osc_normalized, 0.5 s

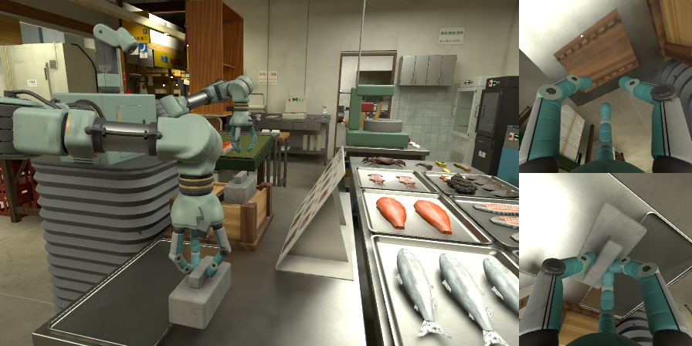R 512 -416 115, 0 0 -100, -100 -1 0, 14, tips 0 -23 147, 6 8 142, -7 8 142. L 375 310 221, 0 1 -100, -1 -100 -1, 45, tips 0 30 147, 26 -15 147, -26 -15 146. Base. Camera 742 -902 427, -23 94 -24, 97 24 1

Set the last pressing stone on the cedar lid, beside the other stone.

[-0.414, 0.467, 0.265, 0.000, 0.000, 0.000, 1.00, 0.000, 0.008, -0.008, 0.023, -0.009, 0.008, -0.024, -0.010, 0.008, -0.002, 0.004, 0.000, 0.000, 0.000, 0.000, 0.37, 0.000, 0.000, 0.000, 0.000, 0.000, 0.000, 0.000, 0.000, 0.000, 0.000, 0.000, 0.000]
